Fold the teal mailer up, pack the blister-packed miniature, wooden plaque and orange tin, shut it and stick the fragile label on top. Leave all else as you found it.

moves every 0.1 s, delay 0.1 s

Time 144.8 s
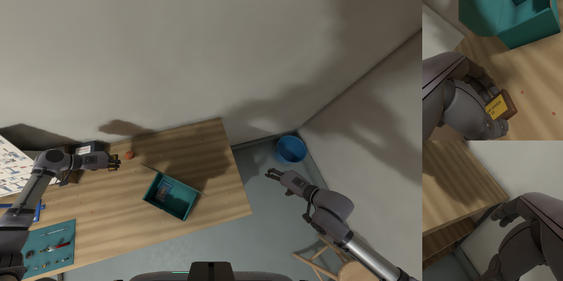C569 R579674259493599508436489576096t515487623i526605624m505606625r489540567l473538559e637599169 L381684281499599512401501484035t515479624i523429625m505429625r488458556l472460551e376609198 E500569

B465460499
L500500500 B472467499
B481477500
B490488500
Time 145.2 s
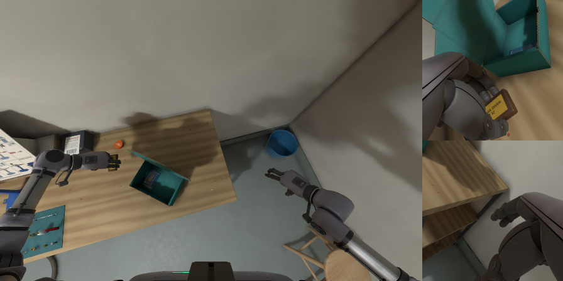C569 R580672262493599508436489576096t515487623i526605624m505606625r489540567l473538559e636597174 L382682285499599513401501484035t515479624i523429625m505429625r488458556l472460551e375607203 E500569

hold
hold
hold
hold
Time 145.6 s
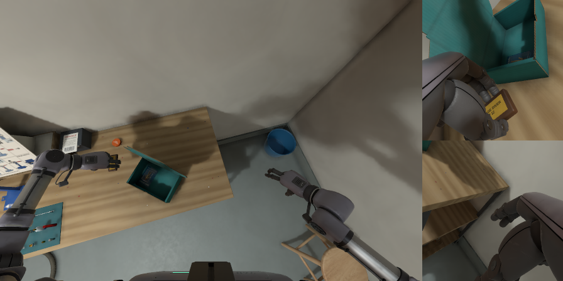C568 R577676266493599508436489576096t515487623i526605624m505606625r489540567l473538559e633600178 L379685288499599513401501484035t515479624i523429625m505429625r488458556l472460551e372611207 E500569

hold
hold
L517500495500492500500
L535500490500484501500
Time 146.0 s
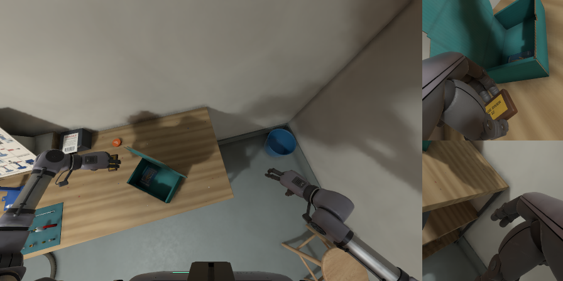C568 R577676266493599508436489576096t515487623i526605624m505606625r489540567l473538559e633600178 L380685287499599513402501482035t515479624i523429625m505429625r488458556l472460551e371609204 E500569

L544500486500482500500
L546499487500481500500
L545499488500481499500
L546499487500481499500
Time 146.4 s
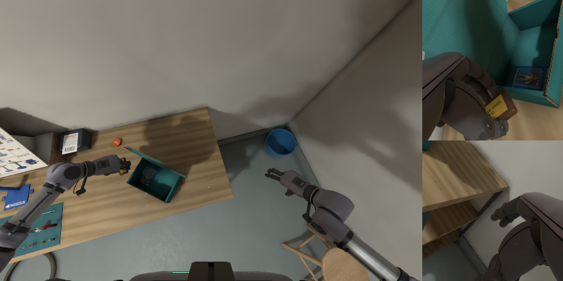C568 R577676266493599508436489576096t515487623i526605624m505606625r489540567l473538559e633600178 L398685282494599511410500457035t515479624i523429625m505429625r488458556l472460551e368602195 E500569

L546500487500481499500
L545500488500481500500
L544499489501481500500
L542499490501481500500
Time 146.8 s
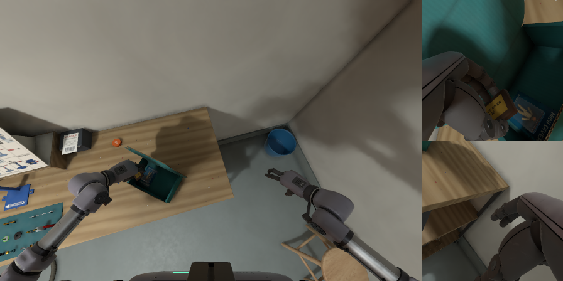C568 R577676266493599508436489576096t515487623i526605624m505606625r489540567l473538559e633600178 L418685277492599509425500433035t515479624i523429625m505429625r488458556l472460551e387623179 E500569

L540499490500482501500
L540500490500482501500
L540507489500483500500
L537517489499484500500
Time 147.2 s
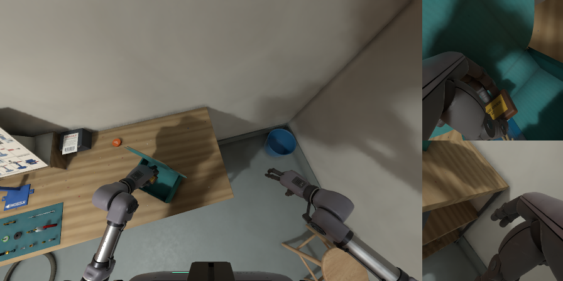C568 R578676266493599508436489576096t515487623i526605624m505606625r489540567l473538559e633600177 L437685271490599507449501414035t515479624i523429625m505429625r488458556l472460551e432644168 E500569

L526528493499489501500
L514536497500494501500
L503539499
L500536499
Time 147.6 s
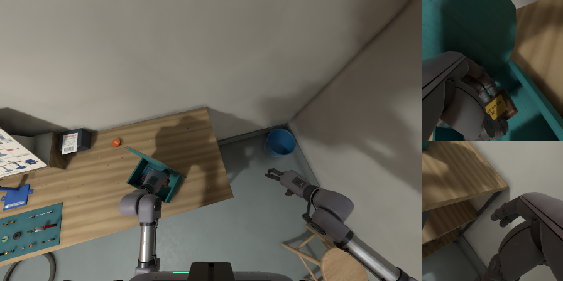C568 R577676266493599508436489576096t515487623i526605624m505606625r489540567l473538559e633600178 L444697269489599505459500409035t515479624i523429625m505429625r488458556l472460551e454645168 E500569

L500529500
L500522500
L500512500
hold
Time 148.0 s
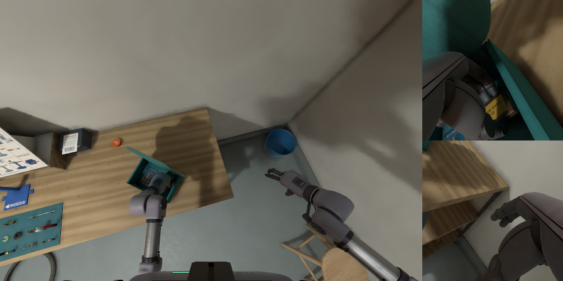C568 R577676266493599508436489576096t515487623i526605624m505606625r489540567l473538559e633600178 L444709269489599505459500409035t515479624i523429625m505429625r488458556l472460551e453645168 E500569

hold
hold
hold
Lt501491499i500505500m500504499r500499500
Lt500498500i500501500m500501500r500499500
